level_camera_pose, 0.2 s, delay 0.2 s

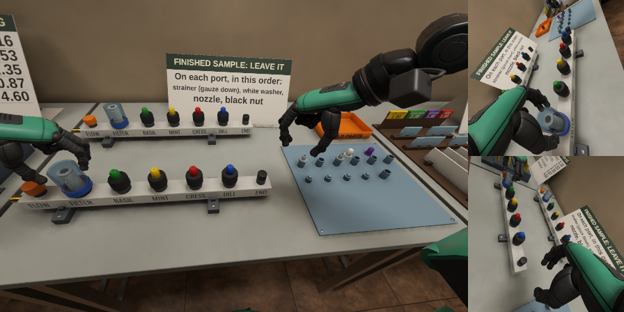R 149 233 284, 0 100 0, -80 0 59, 42, tips 15 18 124, 24 75 125, 6 75 125, -10 40 66, -21 39 59. L -330 288 241, 1 100 -1, -77 0 -64, 52, tips 15 -13 124, 24 -80 125, 6 -80 125, -10 -41 66, -21 -39 59. Base. Head -19 36. Camera 408, 3 69 72, 100 -5 0
R537558321500600500420500559042t500500500i500500500m500500500r500500500l500500500 L418572310501600499423500436052t500500500i500500500m500500500r500500500l500500500 B500500500 E500500

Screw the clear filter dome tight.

R537558321500600500420500559043 L418572310502600500485500401052r500501500
